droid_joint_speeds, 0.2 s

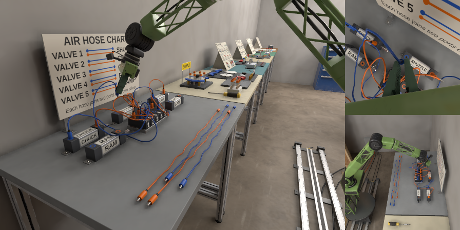R joints 1 40 79 26 45 -63, 1038 62 130, 30 31 -90, 72 -69 0, 11. Torso joints 541. Base. Camera 472 704 371, 41 -83 -37, -90 -44 1

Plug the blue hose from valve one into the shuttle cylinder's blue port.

[0.03, 0.12, 0.23, 0.57, -0.44, -0.44, 1.00, 0.001, 0.000, 0.000, 0.00]
